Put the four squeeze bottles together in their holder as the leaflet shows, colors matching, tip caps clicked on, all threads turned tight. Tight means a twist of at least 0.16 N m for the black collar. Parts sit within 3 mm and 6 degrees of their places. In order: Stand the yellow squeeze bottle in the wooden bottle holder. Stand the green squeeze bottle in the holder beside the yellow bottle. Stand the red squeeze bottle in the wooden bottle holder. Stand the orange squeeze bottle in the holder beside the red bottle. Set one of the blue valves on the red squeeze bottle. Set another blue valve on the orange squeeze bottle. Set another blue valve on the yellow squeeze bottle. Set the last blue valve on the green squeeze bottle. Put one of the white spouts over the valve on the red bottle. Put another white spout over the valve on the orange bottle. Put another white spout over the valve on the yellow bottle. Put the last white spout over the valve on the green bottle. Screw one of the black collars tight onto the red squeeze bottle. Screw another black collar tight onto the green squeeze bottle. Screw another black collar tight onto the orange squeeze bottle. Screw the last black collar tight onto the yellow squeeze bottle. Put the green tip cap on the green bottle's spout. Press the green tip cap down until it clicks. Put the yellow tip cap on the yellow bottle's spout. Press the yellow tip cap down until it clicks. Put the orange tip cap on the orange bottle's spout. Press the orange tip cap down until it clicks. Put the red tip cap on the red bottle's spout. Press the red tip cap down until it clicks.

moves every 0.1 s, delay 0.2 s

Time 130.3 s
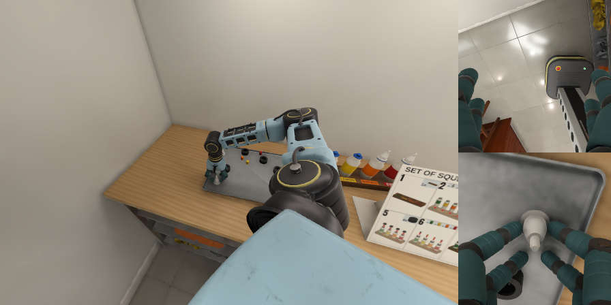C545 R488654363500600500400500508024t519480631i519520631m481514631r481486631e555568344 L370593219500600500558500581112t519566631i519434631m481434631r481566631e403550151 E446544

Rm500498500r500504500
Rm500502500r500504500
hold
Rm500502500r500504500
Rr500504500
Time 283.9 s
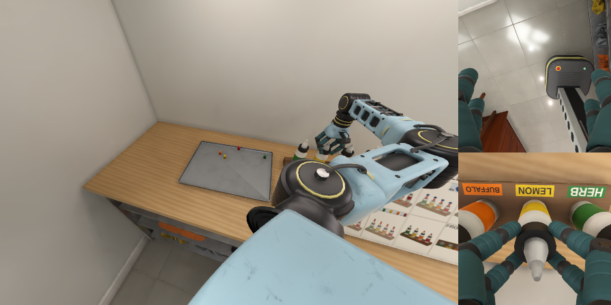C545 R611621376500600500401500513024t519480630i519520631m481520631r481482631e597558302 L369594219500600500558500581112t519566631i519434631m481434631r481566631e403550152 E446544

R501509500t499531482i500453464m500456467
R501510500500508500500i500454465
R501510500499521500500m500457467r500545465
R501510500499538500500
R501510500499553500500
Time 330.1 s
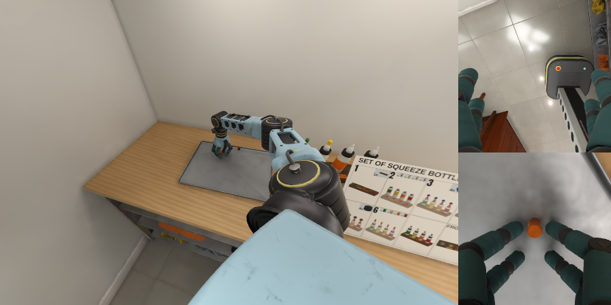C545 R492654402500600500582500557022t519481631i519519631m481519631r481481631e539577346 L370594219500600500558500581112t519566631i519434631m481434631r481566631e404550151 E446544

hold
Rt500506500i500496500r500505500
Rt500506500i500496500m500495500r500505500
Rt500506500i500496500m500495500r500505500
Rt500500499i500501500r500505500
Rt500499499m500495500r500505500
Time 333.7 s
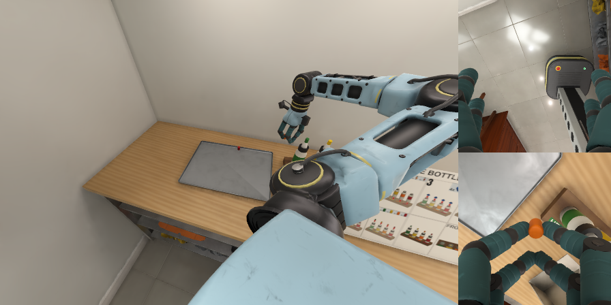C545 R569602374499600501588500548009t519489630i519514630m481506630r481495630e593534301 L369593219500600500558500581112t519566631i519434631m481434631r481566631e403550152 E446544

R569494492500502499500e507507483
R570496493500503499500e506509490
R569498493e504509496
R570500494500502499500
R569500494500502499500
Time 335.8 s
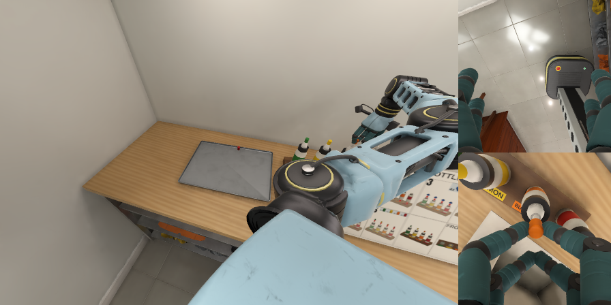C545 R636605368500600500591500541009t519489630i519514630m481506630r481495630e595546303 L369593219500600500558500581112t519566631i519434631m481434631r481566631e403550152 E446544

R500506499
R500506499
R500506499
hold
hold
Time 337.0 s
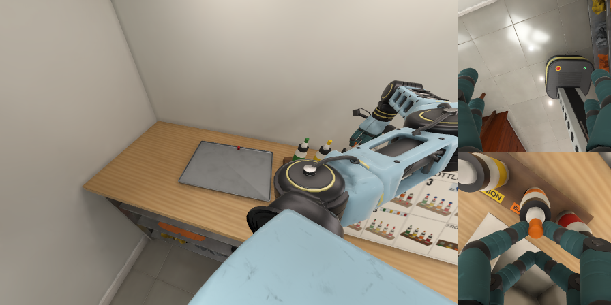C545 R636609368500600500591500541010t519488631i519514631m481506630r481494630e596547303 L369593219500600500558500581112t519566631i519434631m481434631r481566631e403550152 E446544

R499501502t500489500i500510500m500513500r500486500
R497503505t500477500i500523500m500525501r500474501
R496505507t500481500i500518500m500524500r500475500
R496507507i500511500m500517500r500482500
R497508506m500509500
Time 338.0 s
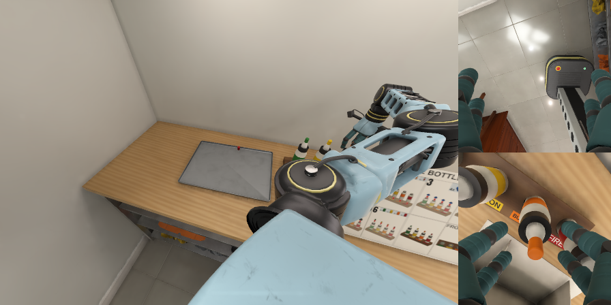C545 R634613372500600500591500541054t519465631i519535631m481535631r481466631e594550307 L369593219500600500558500581112t519566631i519434631m481434631r481566631e403550151 E446544

R500515499
R500520498
R500523499
R500524499
R500523499
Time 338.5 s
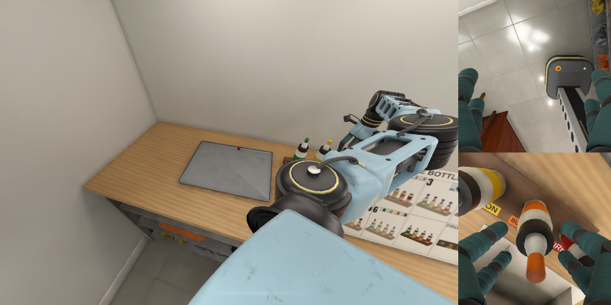C545 R634620372500600500591500541054t519465631i519535631m481535631r481465631e594553308 L369593219500600500558500581112t519566631i519434631m481434631r481566631e403550152 E446544

R500520499
R500517499
R500515499
R500514499
R501517500
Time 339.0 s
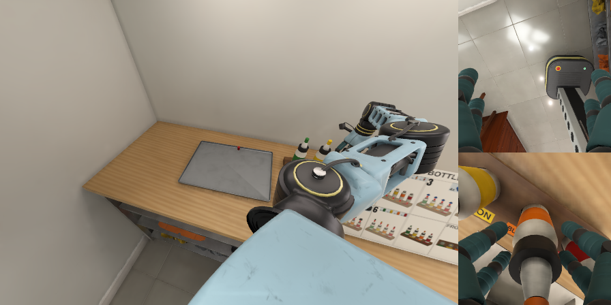C545 R634629372500600500591500541054t519465631i519535631m481535631r481465631e594557310 L369593219500600500558500581112t519566631i519434631m481434631r481566631e403550152 E446544

R502517501500500500500
hold
hold
hold
hold
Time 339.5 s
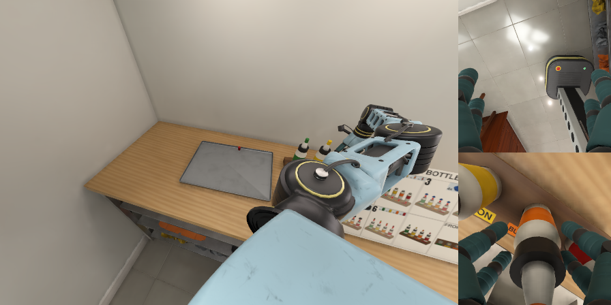C545 R635629373500600501591500541054t519465631i519535631m481535631r481465631e595559313 L370594220500600500558499581112t519566631i519434631m481434631r481566631e404550154 E446544

hold
R503500502
R503485502500501500500
R503475502
R501467500500500500500
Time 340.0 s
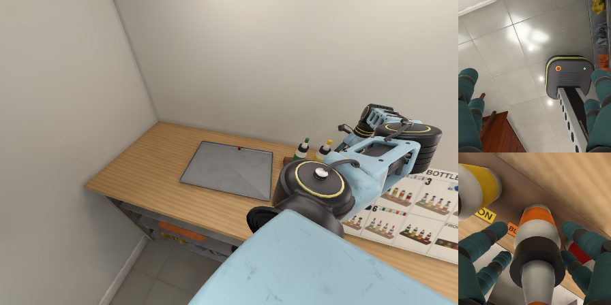C545 R634628373500600500591500541054t519465631i519535631m481535631r481465631e594557310 L370594220500600500558500581112t519566631i519434631m481434631r481566631e403550153 E446544

R499456497
R496447498e499475499
R488444507500502500500e495471502
R478449518500505500500e492474508
R465464530500507500500
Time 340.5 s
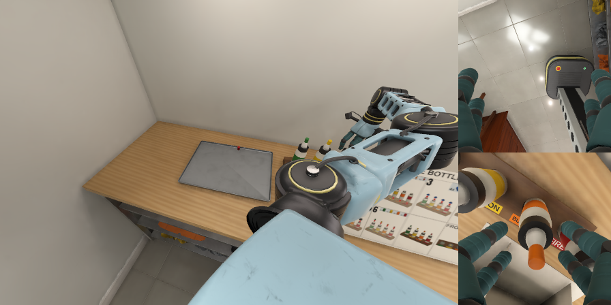C545 R633610373500600500592500540054t519465631i519535631m481535631r481465631e594548308 L369594219500600500558500581112t519566631i519434631m481434631r481566631e403550152 E446544

R455479537500509500500
R447493538500510500500
R443502536500511500500
R440509531501511501500
R439514526501511501500
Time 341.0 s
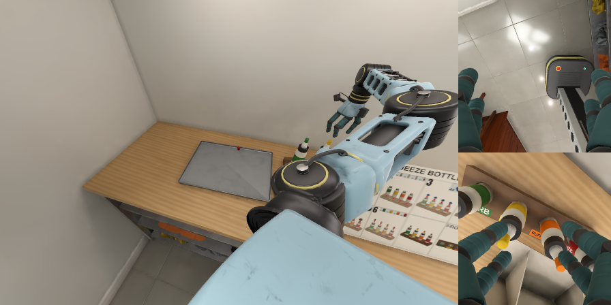C545 R615601387501600500596499528054t519465631i519535631m481535631r481465631e589543315 L369594219500600500558500581112t519566631i519434631m481434631r481566631e403550151 E446544

R438517521501510501500
R438519518500510500500
R437520515500510501500
R437522514500510501500
R438523512501510501500
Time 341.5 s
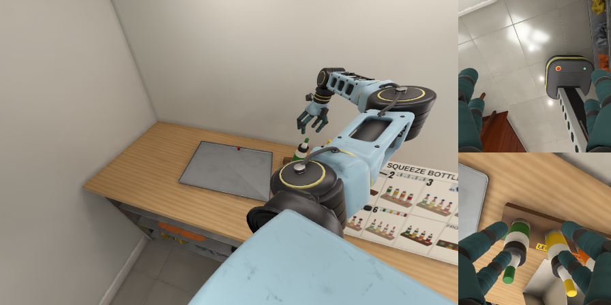C545 R588608397501600500599499513054t519465631i519535631m481535631r481465631e585545321 L369594219500600500558500581112t519566631i519434631m481434631r481566631e403550151 E446544

R438524511501510500500
R438524510501510500500
R438524510501510501500
R438524510500510501500
R438524510500510501500
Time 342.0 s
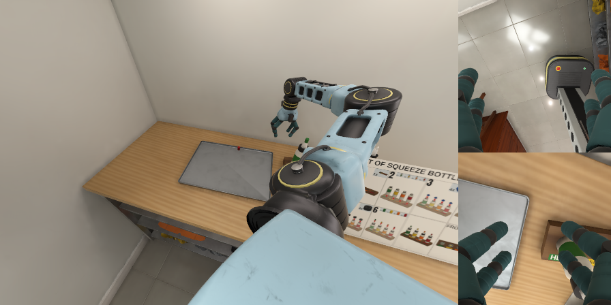C545 R562619403501600500600499498054t519465631i519535631m481535631r481465631e579549330 L369594219500600500558500581112t519566631i519434631m481434631r481566631e403550151 E446544

R437524510500510500500
R437524510501510500500
R438524510501510500500
R438524510501510501500
R441525510501509501500
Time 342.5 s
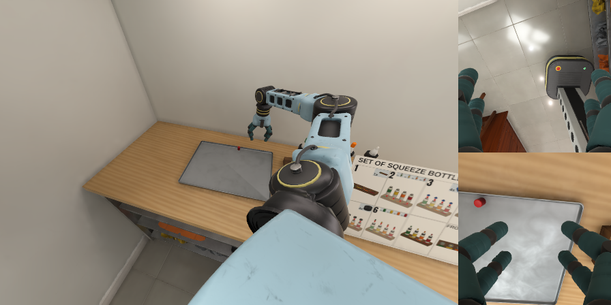C545 R535629408501600500599499483054t519465631i519535631m481535631r481465631e566559340 L370594219500600500558500581112t519566631i519434631m481434631r481566631e403550151 E446544

R447525508501508501500
R464525505501506500500
R480522502
R493515500
hold
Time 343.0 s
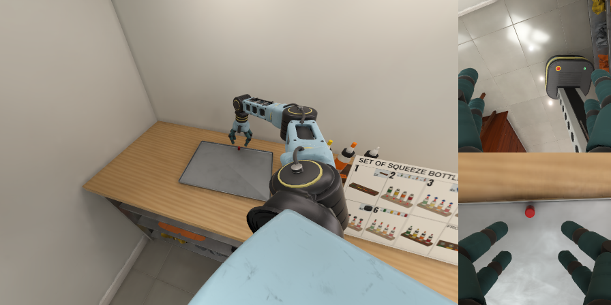C545 R516640411500600500596500473054t519465631i519535631m481535631r481465631e551568345 L370594219500600500558500581112t519566631i519434631m481434631r481566631e404550151 E446544

hold
hold
hold
R501502499t500512500i500488500m500488500r500512500
R501505499
R501508498t500512500i500488500m500488500r500512500
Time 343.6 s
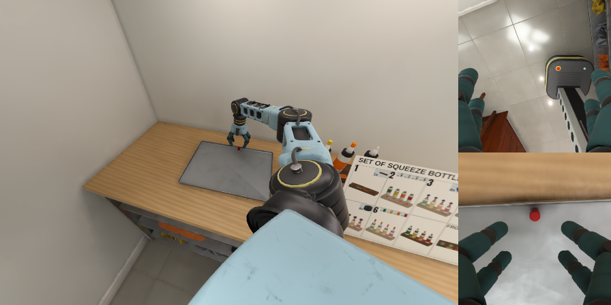C545 R515642412500600500596500472051t519467631i519534631m481534631r481467631e550569345 L370594219500600500558500581112t519566631i519434631m481434631r481566631e403550151 E446544

R501509498t500502499i500497499m500497499r500503499
R500510498t500506499i500491498m500490498r500509498
R500510498t500502500i500497499m500496499r500503499
R500509498t500507499i500490498m500489498r500510498
R501509499t500501501i500499501m500500501r500500501
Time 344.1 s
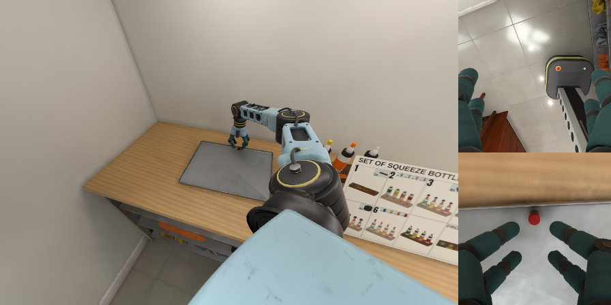C545 R515647411500600500596500472025t519480630i519520630m481520630r481480630e549571345 L370594219500600500558500581112t519566631i519434631m481434631r481566631e403550151 E446544

R501509499t500503499i500495499m500495499r500505499
R501509499t500498501i500502501m500503501r500497501
R500509499i500502501m500503501r500498501
R500509499
R500509499
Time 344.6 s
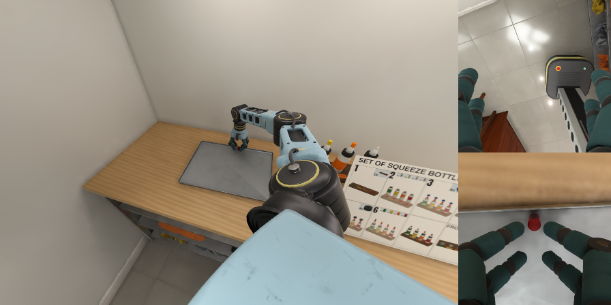C545 R515651411500600500596500472021t519481631i519518630m481517630r481482630e547573345 L370594219500600500558500581112t519566631i519434631m481434631r481566631e403550151 E446544

R501508499
R501505499
hold
R500500498
hold
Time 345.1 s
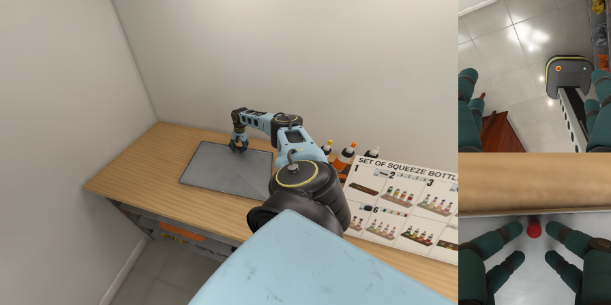C545 R515654411500600500596500472023t519480631i519519631m481519631r481481631e546574345 L370594219500600500558500581112t519566631i519434631m481434631r481566631e403550151 E446544

hold
hold
Rt500505500i500495500m500495500r500505500
hold
Rt500505500m500495500r500505500
Rt500505500i500495500m500495500r500505500
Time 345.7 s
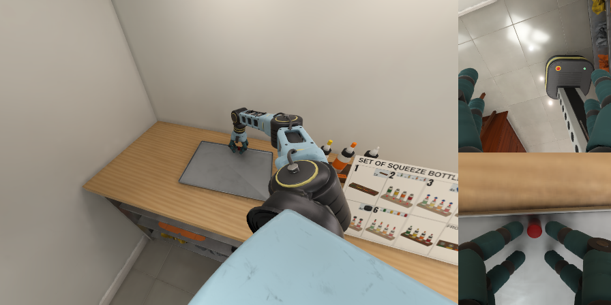C545 R515654411500600500596500472017t519484631i519516631m481517631r481484631e546574345 L370594219500600500558500581112t519566631i519434631m481434631r481566631e403550151 E446544

Rt500505500i500495500m500495500r500505500
Rt500501500i500499500m500495500r500505500
Rt500499500m500495500r500505500
Ri500500499m500495500r500505500
Rm500495500r500505500
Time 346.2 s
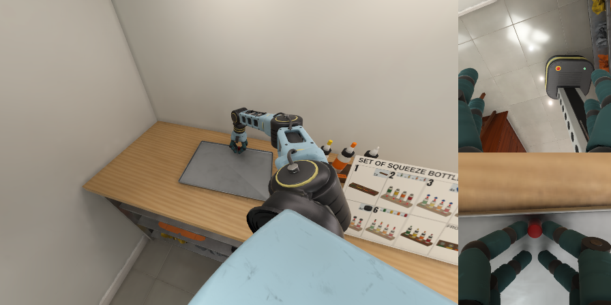C545 R515654411500600500596500472013t519486632i519515632m481510631r481490631e546574345 L370594219500600500558500581112t519566631i519434631m481434631r481566631e403550151 E446544

Rt500504499i500496499m500497499r500502499
Rt500509497i500488496m500491496r500509496
Rt500513494i500481492m500484491r500515491
Rt500513494i500479490m500483490r500517490
Rt500513494m500483490r500517490
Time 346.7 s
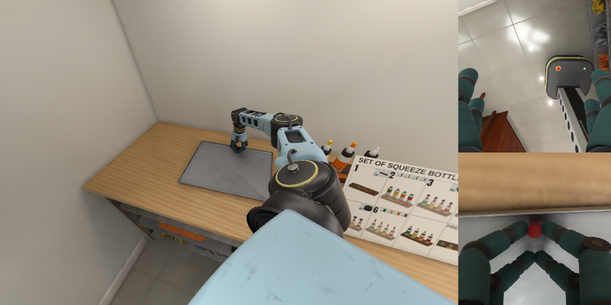C545 R515654411500600500596500472010t519488631i519513631m481506631r481494630e546574345 L370594219500600500558500581112t519566631i519434631m481434631r481566631e403550151 E446544

R501494499t500512495i500479490r500516491
R501485499
R505471498
R512456495
R523448491
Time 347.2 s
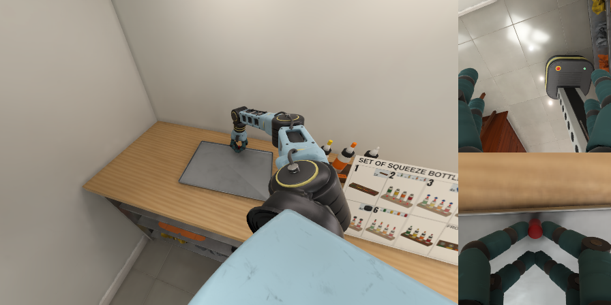C545 R516650411500600500596500473009t519488630i519513631m481505630r481495630e548572345 L370594219500600500558500581112t519566631i519434631m481434631r481566631e404550151 E446544

R536447486
R547451482499500500500
R554457479
R558462478
R561466477e540470472
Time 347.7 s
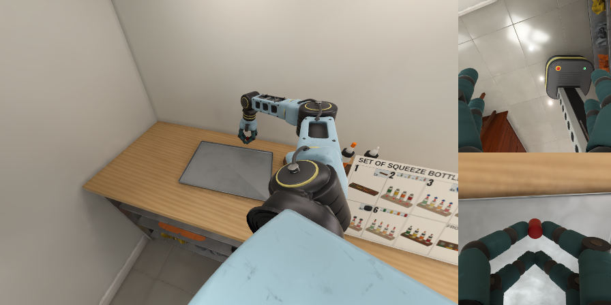C545 R530630406500600501596500473009t519488630i519513631m481505630r481495630e566559340 L370594219500600500558500581112t519566631i519434631m481434631r481566631e403550151 E446544

R562467477e537473468
R562468476
R562468476
R562468476
R562468477
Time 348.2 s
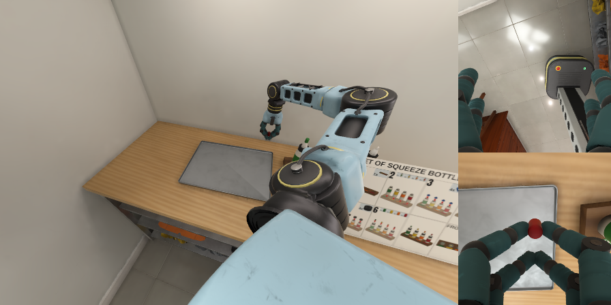C545 R555616397500600501596500473009t519488630i519513631m481505630r481495630e582546326 L370594219500600500558500581112t519566631i519434631m481434631r481566631e403550151 E446544

R562468477
R560469478
R558471478
R550479481
R537492486
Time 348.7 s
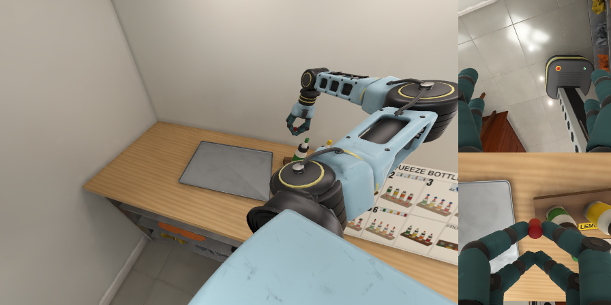C545 R581603388500600500596500473009t519488630i519513631m481505630r481495630e590539312 L369594219500600500558500581112t519566631i519434631m481434631r481566631e403550151 E446544

R522501491
R511504495
hold
hold
hold
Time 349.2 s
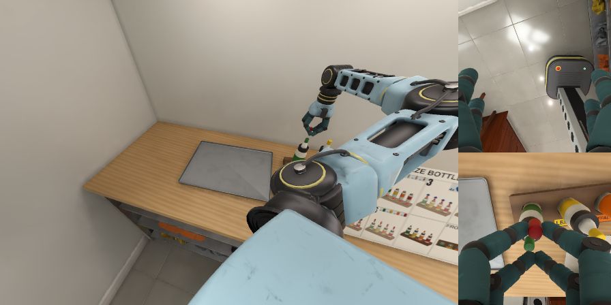C545 R591601384500600500596500473009t519488630i519513631m481505630r481495630e592538308 L369594219500600500558500581112t519566631i519434631m481434631r481566631e403550151 E446544

B499500500
B492497500
B478491500
B463485500
B453481500
Rt500511496i500478489 B449480501
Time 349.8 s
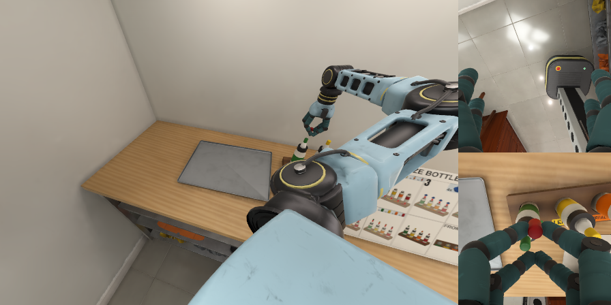C545 R592601384501600500596499473009t519488630i519513631m481505630r481495630e598538306 L371595219501600500558500581112t519566631i519434631m481434631r481566631e409550149 E446544

B451481501
B459484500
B472489500
B487495500
hold
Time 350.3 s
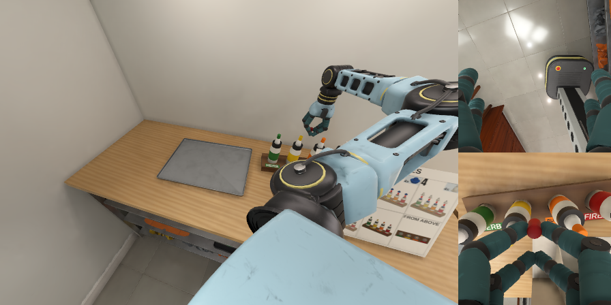C545 R590602384500600500596500473009t519487631i519512631m481505630r481495630e590538308 L369593219499600500558500581112t519566631i519434631m481434631r481566631e402550152 E446544

hold
hold
hold
hold
hold
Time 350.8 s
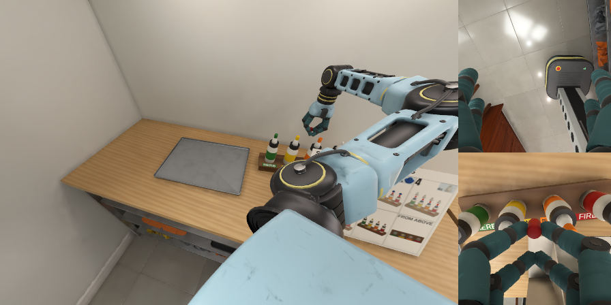C545 R591601384501600500596499473009t519487631i519512631m481505630r481495630e593538308 L370594219500600500558500581112t519566631i519434631m481434631r481566631e404550151 E446544

hold
hold
hold
hold
hold
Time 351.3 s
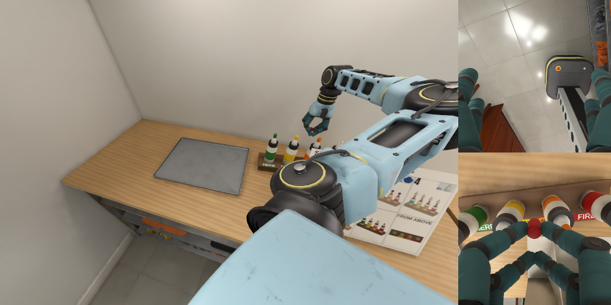C545 R591601384500600500596500473009t519487631i519512631m481505630r481495630e592538308 L369594219500600500558500581112t519566631i519434631m481434631r481566631e403550151 E446544

R509498496
R517497493
R531496488
R543496483
R554496479
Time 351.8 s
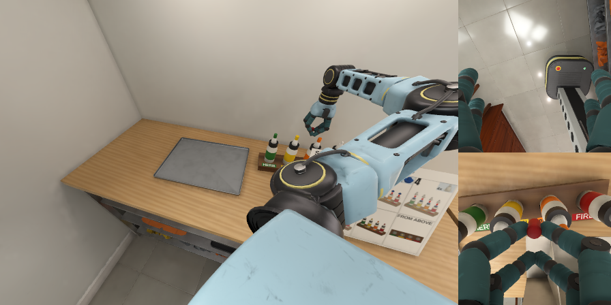C545 R594601383500600500596500473009t519487631i519512631m481505630r481495630e592538306 L369594219500600500558500581112t519566631i519434631m481434631r481566631e403550151 E446544

R559496478
R558499479
R553502480
R537509486
R521513491
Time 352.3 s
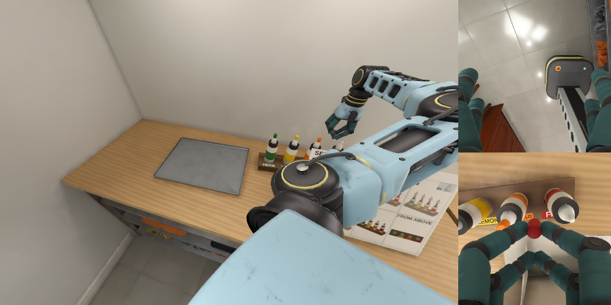C545 R616600375500600500596500473009t519487631i519512631m481505630r481495630e595540302 L369594219500600500558500581112t519566631i519434631m481434631r481566631e403550152 E446544

R508511496
R502506498
hold
hold
hold
